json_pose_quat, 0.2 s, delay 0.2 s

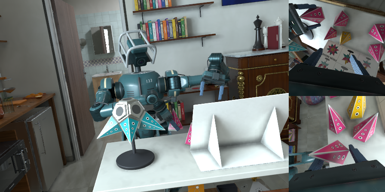R 375 166 75, -15 51 -85, 99 12 -10, 75. L 404 360 222, 41 -32 -85, 5 94 -33, 88. Base. Camera 1589 21 512, -98 0 -21, 2 99 -12
{"right": {"position": [0.375, 0.166, 0.075], "rotation": [0.238, -0.647, -0.710, -0.144], "gripper": 0.075}, "left": {"position": [0.404, 0.360, 0.222], "rotation": [0.213, -0.012, 0.962, -0.169], "gripper": 0.088}, "base": [0.000, 0.000, 0.000]}

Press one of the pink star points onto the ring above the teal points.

{"right": {"position": [0.381, 0.087, 0.167], "rotation": [0.116, -0.578, -0.784, -0.194], "gripper": 0.065}, "left": {"position": [0.391, 0.414, 0.195], "rotation": [0.053, -0.248, 0.945, -0.208]}}
